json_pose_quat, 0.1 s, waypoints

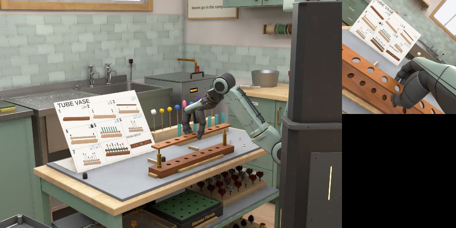R 280 393 138, 6 6 -100, 72 69 8, 34, tips 19 26 149, 31 80 151, 8 80 150, -13 52 68. Base. Camera -1382 484 592, 98 0 -22, 0 -100 -1
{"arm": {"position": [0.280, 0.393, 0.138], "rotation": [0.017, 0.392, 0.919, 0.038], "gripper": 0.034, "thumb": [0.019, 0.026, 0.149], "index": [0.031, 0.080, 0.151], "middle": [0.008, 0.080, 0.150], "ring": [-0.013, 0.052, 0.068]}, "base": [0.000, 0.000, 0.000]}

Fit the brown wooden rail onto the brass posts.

{"arm": {"position": [0.278, 0.391, 0.132], "rotation": [0.001, 0.390, 0.920, 0.026], "gripper": 0.020, "thumb": [0.021, 0.048, 0.144], "index": [0.029, 0.067, 0.147], "middle": [0.007, 0.071, 0.147]}}
